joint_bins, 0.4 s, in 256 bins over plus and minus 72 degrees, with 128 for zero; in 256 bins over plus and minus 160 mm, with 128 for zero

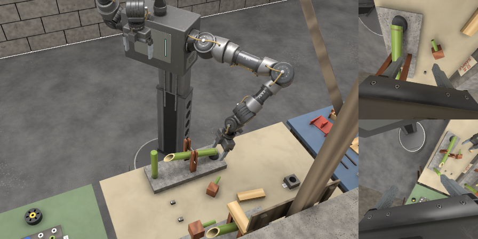R joints 152 -1 -97 105 -57 57 -150, 313 43 654, 0 0 -100, 0 100 0, 110. L joints 55 92 -95 122 -38 -12 67, 302 472 195, 21 -21 -96, 69 73 -1, 76. Torso joints 930. Base. Camera 1353 770 1551, -62 -31 -72, -47 88 3

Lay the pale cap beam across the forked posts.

128 128 128 128 128 128 128 255 118 125 123 87 145 161 100 177 128 128 128 128
